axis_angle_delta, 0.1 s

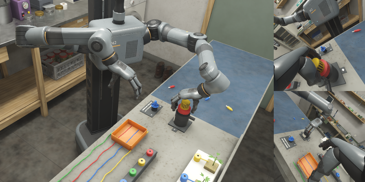R 494 -199 234, 0 0 -100, 71 70 0, 96, tips 17 -13 122, 29 106 123, 6 107 125, -18 107 121. L 588 77 106, 0 -1 -100, 79 61 -1, 64, tips 17 -6 124, 27 -87 125, 6 -87 124, -16 -87 121. Base. Camera 1234 -654 887, -65 46 -60, 51 86 10

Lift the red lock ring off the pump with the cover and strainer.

right position: 0.0 -0.1 0.0
left position: 0.1 -0.1 0.0; rotation: 0.91 -0.21 0.36 0.4; thumb: 0.0 0.0 0.0; index: 0.0 0.0 0.0; middle: 0.0 -0.1 0.0; ring: 0.0 0.0 0.0
base: 0.0 0.0 0.0
